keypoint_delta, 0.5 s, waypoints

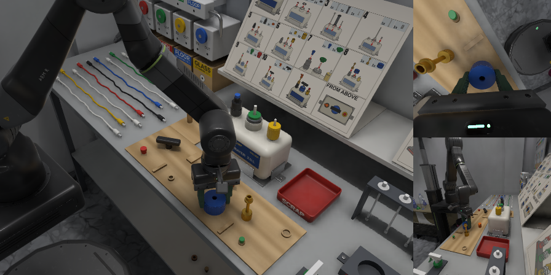R 28 698 575, 0 100 0, -98 0 -20, 57. Base. Camera 1510, 1 65 76, 100 -1 0

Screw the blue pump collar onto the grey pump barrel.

R501469503493500507508500493 B500500500
